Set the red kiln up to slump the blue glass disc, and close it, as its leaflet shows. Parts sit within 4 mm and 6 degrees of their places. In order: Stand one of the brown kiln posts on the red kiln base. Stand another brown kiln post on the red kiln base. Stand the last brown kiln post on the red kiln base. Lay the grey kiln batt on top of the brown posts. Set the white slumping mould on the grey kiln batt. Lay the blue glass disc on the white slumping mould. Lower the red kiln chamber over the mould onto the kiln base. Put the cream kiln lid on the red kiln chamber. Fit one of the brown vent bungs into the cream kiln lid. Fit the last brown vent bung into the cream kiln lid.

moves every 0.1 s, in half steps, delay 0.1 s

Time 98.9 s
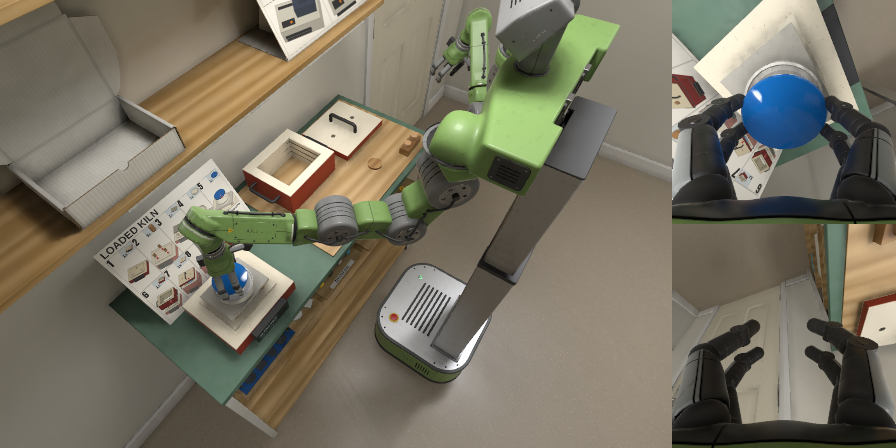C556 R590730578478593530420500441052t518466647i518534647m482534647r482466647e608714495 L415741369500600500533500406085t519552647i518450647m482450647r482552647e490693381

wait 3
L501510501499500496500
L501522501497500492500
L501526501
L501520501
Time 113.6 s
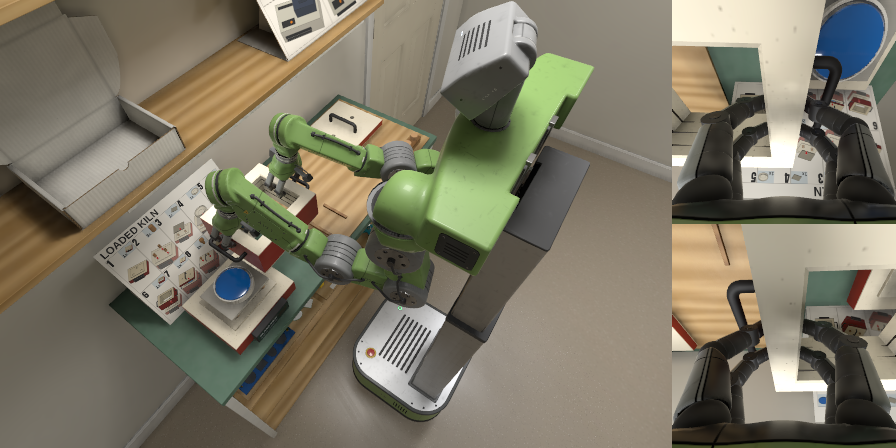C556 R445724434480597515442501419029t518478646i518522646m482522646r482478646e528694428 L414724390480597515442500419028t519522646i518478646m482478646r482522646e489705361

R442472411 L440468412
R449474406 L449472406
R460480400e452472451 L459478399e464482465
R470482396e458474448 L468480397e470484462
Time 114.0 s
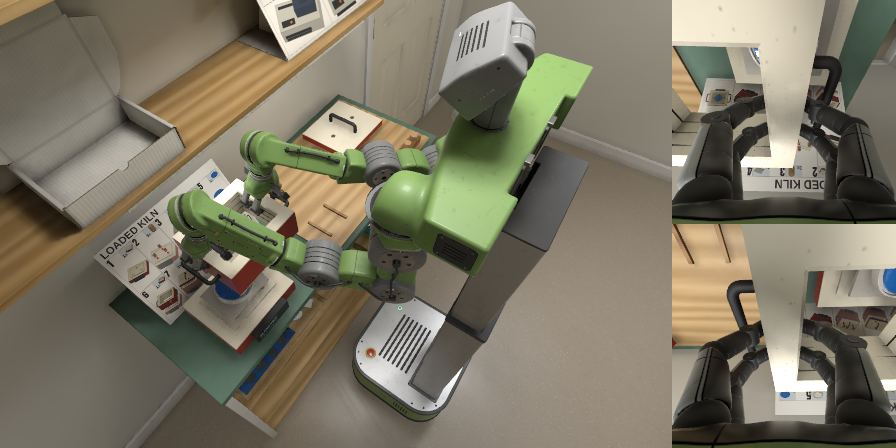C556 R432721414480597515442501419029t518478646i518522646m482522646r482478646e517687419 L401721370480597515442501419028t519522646i518478646m482478646r482522646e480701355

R483488400e469474451 L481486401e478490459
R493490410e478478454 L493488410e487490462
R504498429e487494462 L504494429e498494470
R510500449e495498473 L510496449e501498479
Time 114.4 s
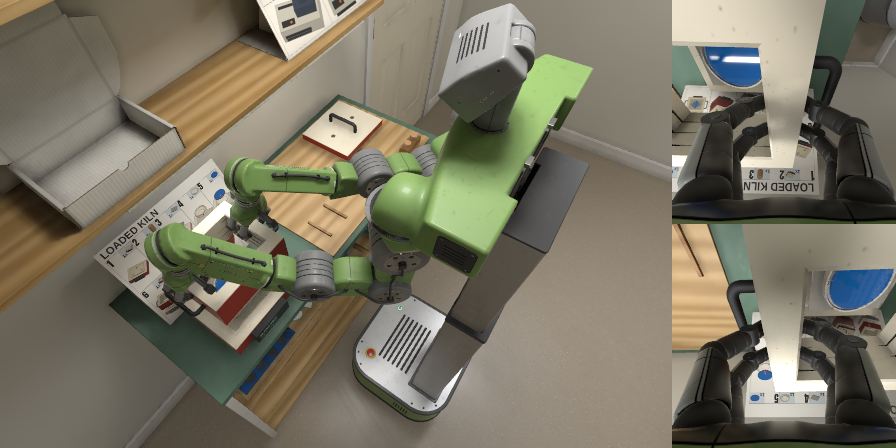C556 R429722395480597516442501419029t518478646i518522646m482522646r482478646e513684409 L398722351479597515442501419028t519522646i518478646m482478646r482522646e479700347

R512498470e498498484 L514496469e503500486
R512496484e498496490 L512494484e501502493
R510494493e499494496 L511490494e499500496
R508492497e497494497 Le496498499
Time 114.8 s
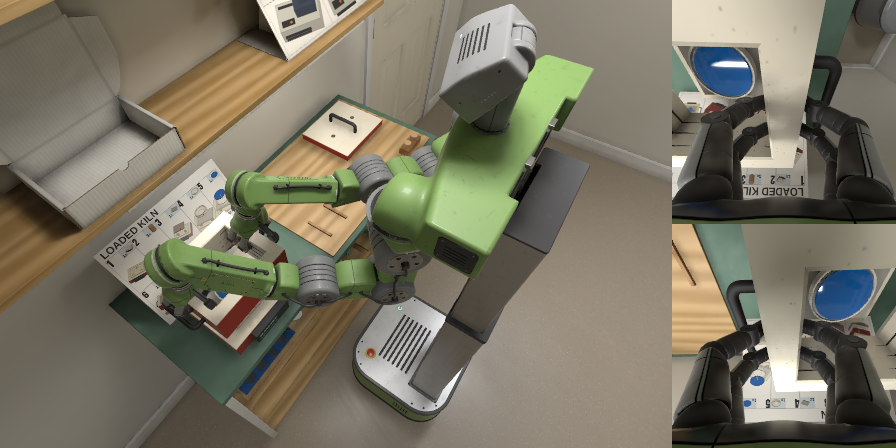C556 R430724390479597515442501418029t518478646i518522646m482522646r482478646e514685407 L399724347479597515442500419028t519522646i518478646m482478646r482522646e480701346

Re496492499
L506486500
hold
hold
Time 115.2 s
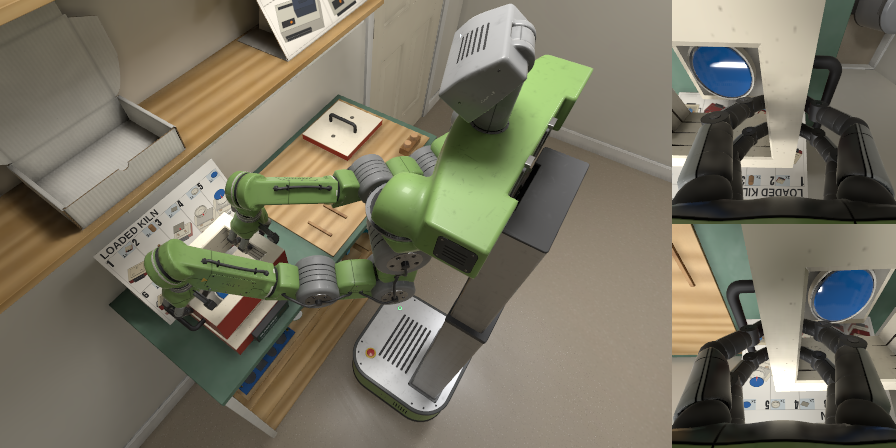C556 R430724390479597515442500418029t518478646i518522646m482522646r482478646e514685407 L399724346479597515442500419028t519522646i518478646m482478646r482522646e480701346

hold
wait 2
R510506501 L510506501e503498500
R513524501 L511524503
R513542501 L511540503
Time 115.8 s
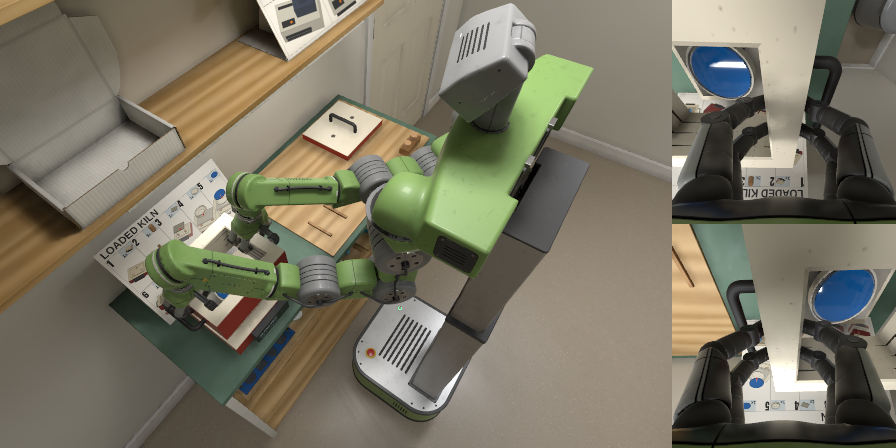C556 R430727390479597515442500419029t518478646i518522646m482522646r482478646e514687407 L399727347479597515442500419028t519522646i518478646m482478646r482522646e481702346

R510544501 L509544503
R510546501 L509546503
R507542501 L507542501
R507532501 L507532501
